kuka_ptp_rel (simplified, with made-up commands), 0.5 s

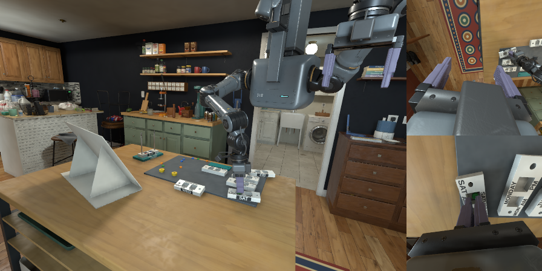R joints 72 0 -100 66 -69 -6 35, 454 69 45, -7 12 -99, -86 -51 0, 9. L joints 141 32 -143 76 -83 45 117, 542 374 470, 0 0 -100, 0 -100 0, 94. Torso joints 777. Base. Camera 1086 425 432, -72 -66 -23, -68 73 5

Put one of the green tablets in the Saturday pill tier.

R: PTP_REL {A1 -2.98, A2 5.97, A3 4.26, A4 0.28, A5 4.65, A6 8.79, A7 -7.03}
R: GRIP(0.3)
